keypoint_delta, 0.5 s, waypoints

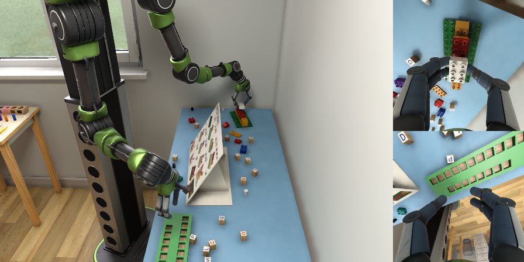R -115 786 776, 0 100 0, -41 0 -91, 43, tips 0 -31 145, 12 30 147, -12 30 147. L 233 856 1671, -4 100 0, 99 4 13, 25, tips 0 21 144, 12 -22 146, -12 -21 146. Base. Camera 1693, -2 53 85, 100 3 0

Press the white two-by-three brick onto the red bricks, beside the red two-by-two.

R500500500502500504499500496t500500500i500501500m500501500 L502517499483499499512499503t500469484i500526489m500527488 B500500500
